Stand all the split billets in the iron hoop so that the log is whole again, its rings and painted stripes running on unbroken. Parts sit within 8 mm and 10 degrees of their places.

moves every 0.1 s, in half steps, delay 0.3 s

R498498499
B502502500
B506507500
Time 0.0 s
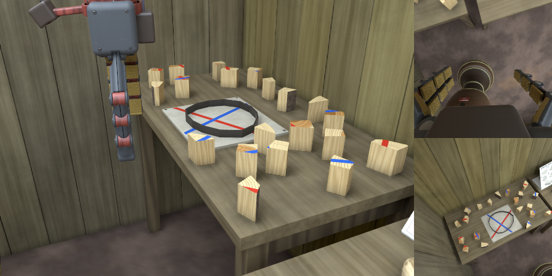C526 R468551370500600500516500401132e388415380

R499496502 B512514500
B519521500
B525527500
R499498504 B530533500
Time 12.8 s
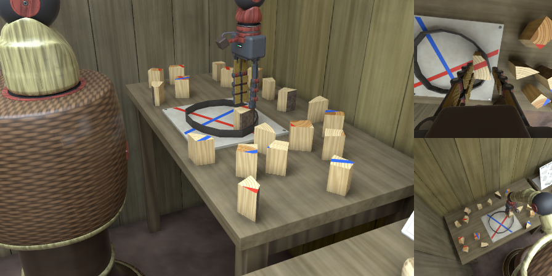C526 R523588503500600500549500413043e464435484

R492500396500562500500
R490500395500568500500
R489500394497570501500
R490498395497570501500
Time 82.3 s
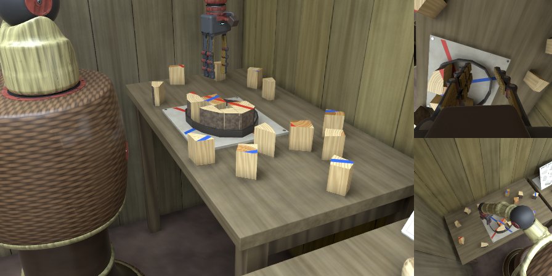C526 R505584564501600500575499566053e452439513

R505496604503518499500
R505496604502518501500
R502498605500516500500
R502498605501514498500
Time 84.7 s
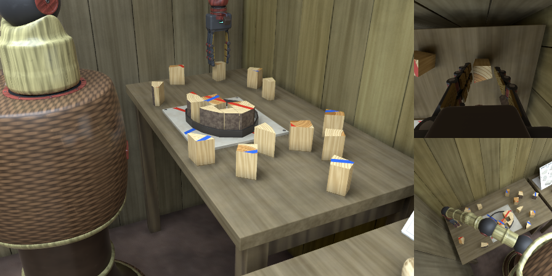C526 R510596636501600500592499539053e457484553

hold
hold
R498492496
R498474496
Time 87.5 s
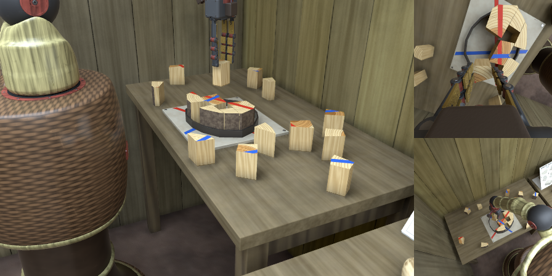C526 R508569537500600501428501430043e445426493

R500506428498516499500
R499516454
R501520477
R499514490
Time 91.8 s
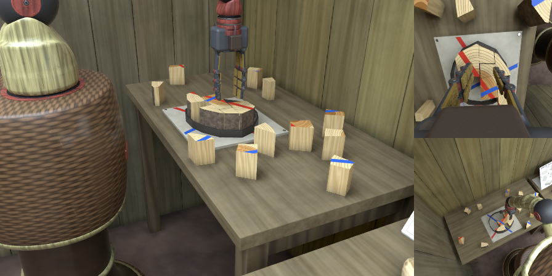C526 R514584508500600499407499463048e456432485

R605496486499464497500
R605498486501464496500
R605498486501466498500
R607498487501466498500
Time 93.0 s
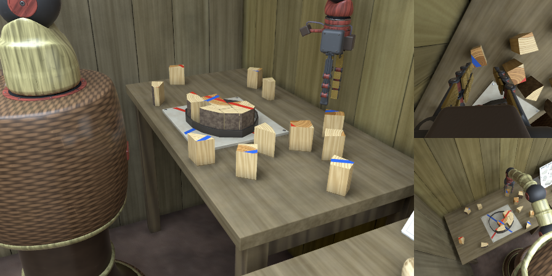C526 R581586500499600499450499413048e493461482

hold
R497496498
hold
R499504497
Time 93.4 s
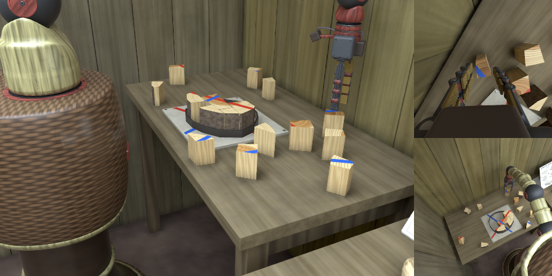C526 R586589499499600500452500413048e496466482

R499516497
R499526497
R498530499
R498524499
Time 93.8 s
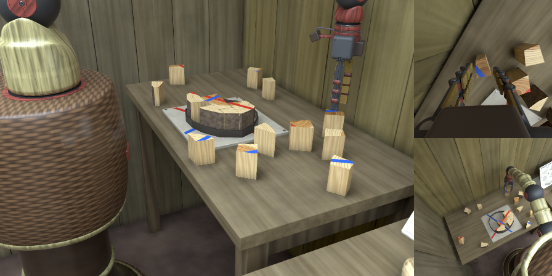C526 R586589499500600500451500413048e496466482

R497518498
R497510498
hold
hold
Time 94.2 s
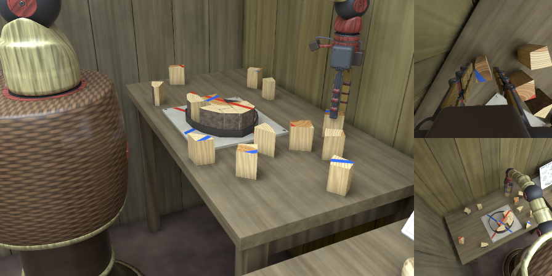C526 R586596499500600500451500413048e498470482

R498496499500500500484
hold
hold
hold
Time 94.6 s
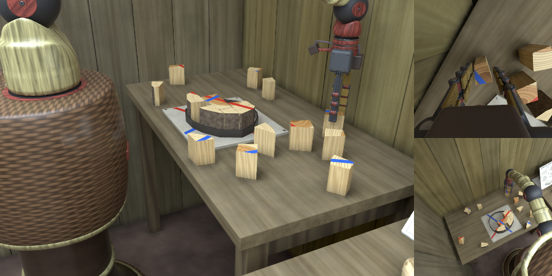C526 R586598499500600500451500413048e498471482

hold
hold
hold
hold
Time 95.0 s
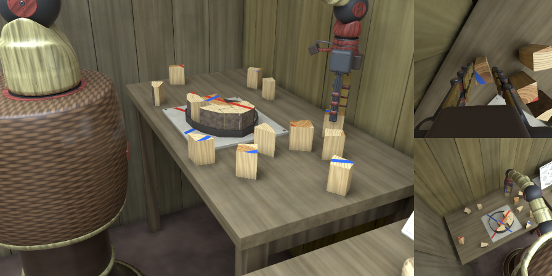C526 R586598499500600500451500413039e498471483

R498492496500500500495
R497472498
R493448500
R481422507501496498500
R465412513500492500500
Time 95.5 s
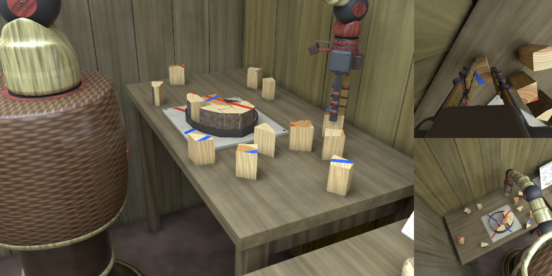C526 R586598499500600500451500413036e498471483

R444414523500484500500
R425430530499476502500
R412450535499472502500
R407464539499470502500
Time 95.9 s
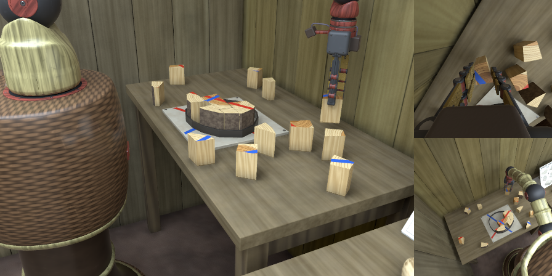C526 R582584501501600500454500411036e492460483

R403478541501468503500
R402484543501468503500
R399492541501470503500
R399494541501470503500
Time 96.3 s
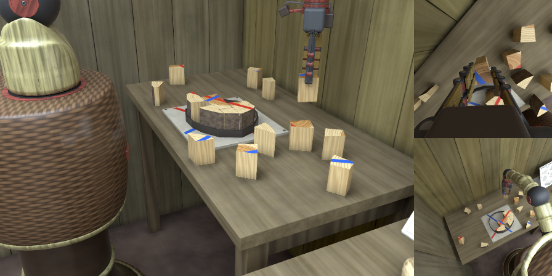C526 R565573509501600499472500404036e479445485

R400496542501468503500
R400496542500470500500
R400498542500472500500
R404498540501476503500
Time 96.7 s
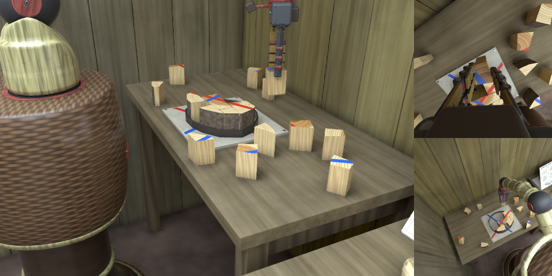C526 R544571519501600499495500400036e466436489

R420500533501484503500
R436506527502492501500
R457516517
R477520506
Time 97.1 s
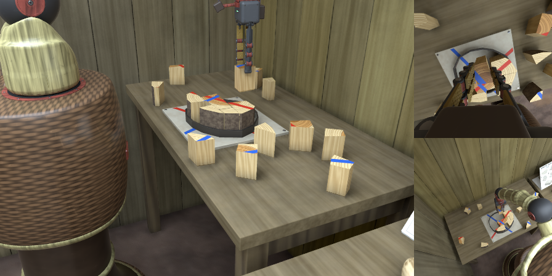C526 R523571529501600499516499401036e454430492

R493514500
hold
hold
R497494498500500500500
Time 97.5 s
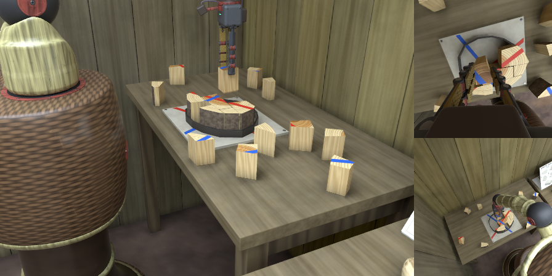C526 R513574533501600499520499402036e450430494

R497496498
R498508499500498500500
R498524499502496501500
R498540499
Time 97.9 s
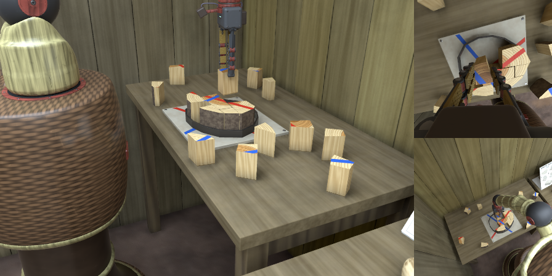C526 R513575533500600500520500402036e451430494

R498550499
R497546498
R497536498
R498530496
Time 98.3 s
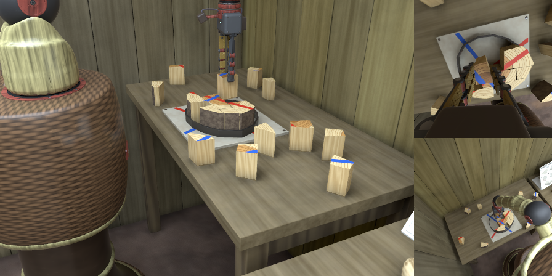C526 R513581533500600500521500402036e454433496

R498528496
R497522498
R497518498
R497512498
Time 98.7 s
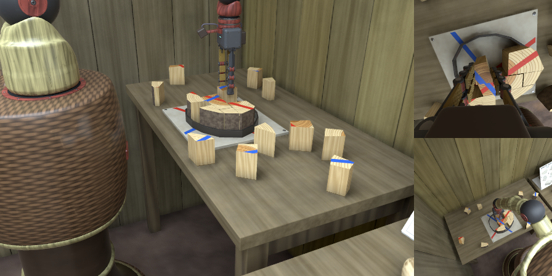C526 R513590533500600500521500402036e458438499

R497506498
hold
R498500496
hold
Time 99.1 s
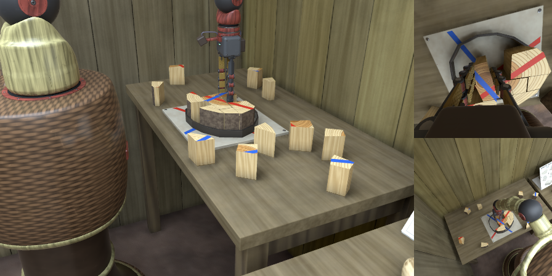C526 R512595533500600500521500402036e460440500

hold
R498496499
hold
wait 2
R499496497500500500510
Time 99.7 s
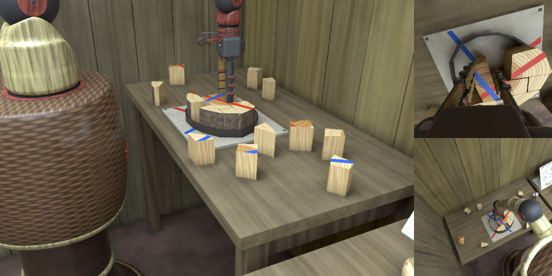C526 R512595533500600500521500402036e460441500

R499496497500500500505
hold
hold
hold
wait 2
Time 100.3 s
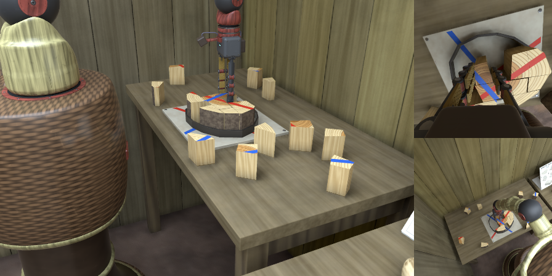C526 R513595533500600500521500402041e460441500

hold
R497490498
R497472498
R501454488500504500500
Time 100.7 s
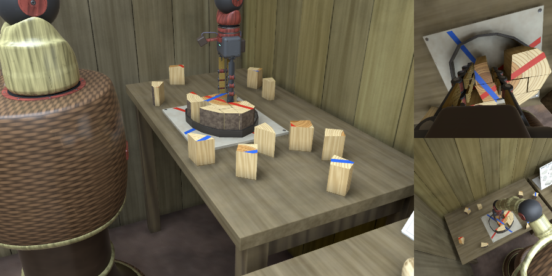C526 R513595533500600500521500402041e460441500

R508442469500510500500
R518450447500526500508
R529472423500554500500
R533494407500576500500
